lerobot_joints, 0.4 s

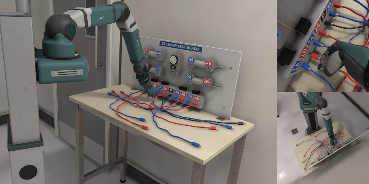R joints -28 72 81 -3 111, 637 341 888, 26 78 -58, 40 -63 -67, 0, tips 18 37 106, 19 50 108, 7 45 62. Torso joints 824. Base. Camera -114 -1030 1396, 42 85 -31, 90 -43 5
{"j1.pos": -28.4, "j2.pos": 72.3, "j3.pos": 80.6, "j4.pos": -3.4, "j5.pos": 111.5, "grip.pos": 0, "thumb_x.pos": 17.8, "thumb_y.pos": 36.8, "thumb_z.pos": 106.3, "index_x.pos": 19.2, "index_y.pos": 50.5, "index_z.pos": 108.2, "middle_x.pos": 6.5, "middle_y.pos": 45.0, "middle_z.pos": 62.3, "t1.pos": 824.1, "forward.pos": 0.0, "left.pos": 0.0, "turn_left.pos": 0.0}

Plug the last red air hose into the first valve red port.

{"j1.pos": -28.7, "j2.pos": 70.4, "j3.pos": 83.7, "j4.pos": -5.0, "j5.pos": 111.4, "grip.pos": 0, "thumb_x.pos": 21.8, "thumb_y.pos": 61.6, "thumb_z.pos": 88.6, "index_x.pos": 25.1, "index_y.pos": 27.6, "index_z.pos": 87.5, "middle_x.pos": 6.5, "middle_y.pos": 44.8, "middle_z.pos": 61.8, "t1.pos": 824.2, "forward.pos": 0.1, "left.pos": 0.0, "turn_left.pos": 0.0}
